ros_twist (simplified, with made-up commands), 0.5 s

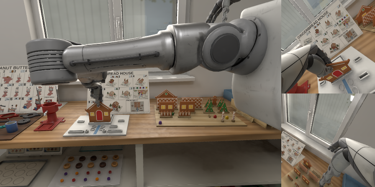R 538 -55 1395, 17 28 -94, 98 4 19, 104, tips 9 -10 133, 25 112 135, 7 113 135, -11 113 131. L 577 574 986, 8 -1 -100, -98 20 -8, 2, tips 17 -42 134, 25 -60 135, 7 -60 134, -11 -47 60. Base. Camera -309 477 1281, 95 -15 -27, -16 -99 -2

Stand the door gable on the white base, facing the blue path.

right_twist: {linear: {x: 0.001, y: 0.001, z: 0.000}, angular: {x: 0.00, y: 0.00, z: 0.00}}
right_gripper: {position: 0.104}
right_thumb: {thumb_x: 0.000, thumb_y: 0.000, thumb_z: 0.000}
right_index: {index_x: 0.000, index_y: 0.000, index_z: 0.000}
right_middle: {middle_x: 0.000, middle_y: 0.000, middle_z: 0.000}
right_ring: {ring_x: 0.000, ring_y: 0.000, ring_z: 0.000}
left_twist: {linear: {x: 0.000, y: 0.001, z: 0.014}, angular: {x: 0.00, y: 0.00, z: 0.00}}
left_gripper: {position: 0.000}
left_thumb: {thumb_x: 0.000, thumb_y: 0.000, thumb_z: 0.000}
left_index: {index_x: 0.000, index_y: 0.000, index_z: 0.000}
left_middle: {middle_x: 0.000, middle_y: 0.000, middle_z: 0.000}
left_ring: {ring_x: 0.000, ring_y: 0.000, ring_z: 0.000}
cmd_vel: {linear: {x: 0.000, y: 0.000}, angular: {z: 0.000}}
